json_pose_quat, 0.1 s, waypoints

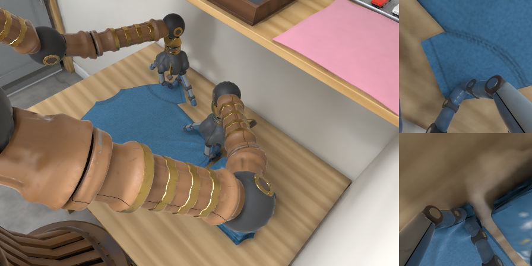R 666 -155 819, 1 0 -100, -98 -19 -1, 3, tips 0 -11 178, 143 0 160, 0 11 178, -144 0 160. L 763 196 818, 0 0 -100, -100 1 0, 0, tips 0 3 174, 134 0 167, 0 -10 173, -134 0 167. Base. Camera 118 -548 1756, 47 41 -78, 73 -68 8
{"right": {"position": [0.666, -0.155, 0.819], "rotation": [0.002, -0.772, 0.635, -0.002], "gripper": 0.003, "thumb": [0.000, -0.011, 0.178], "index": [0.143, 0.000, 0.160], "middle": [0.000, 0.011, 0.178], "ring": [-0.144, 0.000, 0.160]}, "left": {"position": [0.763, 0.196, 0.818], "rotation": [0.001, 0.704, -0.710, 0.001], "gripper": 0.000, "thumb": [0.000, 0.003, 0.174], "index": [0.134, 0.000, 0.167], "middle": [0.000, -0.010, 0.173], "ring": [-0.134, 0.000, 0.167]}, "base": [0.000, 0.000, 0.000]}

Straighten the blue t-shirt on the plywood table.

{"right": {"position": [0.663, -0.156, 0.817], "rotation": [-0.002, -0.770, 0.637, 0.002], "gripper": 0.000, "thumb": [0.000, 0.013, 0.161], "index": [0.135, 0.000, 0.166], "middle": [0.000, -0.023, 0.151], "ring": [-0.135, 0.000, 0.166]}, "left": {"position": [0.761, 0.197, 0.818], "rotation": [-0.002, 0.700, -0.714, 0.003], "gripper": 0.001, "thumb": [0.000, 0.006, 0.179], "index": [0.146, 0.000, 0.157], "middle": [0.000, -0.014, 0.179], "ring": [-0.146, 0.000, 0.157]}, "base": [0.000, 0.001, -0.001]}
